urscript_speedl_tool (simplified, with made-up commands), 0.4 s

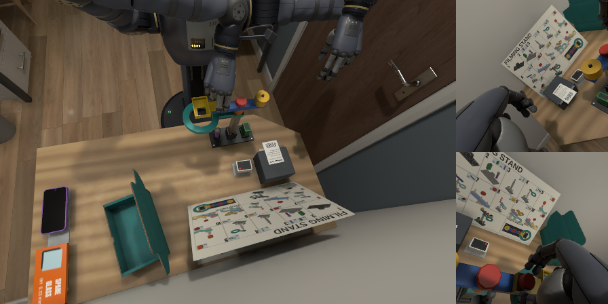R 48 519 367, -2 100 0, -11 0 -99, 33, tips 15 23 125, 24 70 125, 6 71 125, -10 40 61, -22 40 55. L 339 451 465, 0 100 0, 10 0 99, 56, tips 15 -11 124, 24 -82 126, 6 -82 125, -10 -40 66, -21 -39 60. Base. Camera 784, 11 92 36, 99 -12 0

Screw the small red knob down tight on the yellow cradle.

right: speedl(in_tool([0.001, 0.001, 0.001, 0.00, 0.00, -1.92]), a=5)
right: rq_move(166)
right: set_thumb([0.000, 0.000, 0.000])
right: set_index([0.000, 0.000, 0.000])
right: set_middle([0.000, 0.000, 0.000])
right: set_ring([0.000, -0.001, 0.003])
right: set_little([0.003, -0.004, 0.007])
left: speedl(in_tool([0.000, 0.000, 0.000, 0.00, 0.00, 0.00]), a=5)
left: rq_move(105)
left: set_thumb([0.000, 0.000, 0.000])
left: set_index([0.000, 0.000, 0.000])
left: set_middle([0.000, 0.000, 0.000])
left: set_ring([0.000, 0.000, 0.000])
left: set_little([0.000, 0.000, 0.000])
set_base([0.000, 0.000, 0.000])
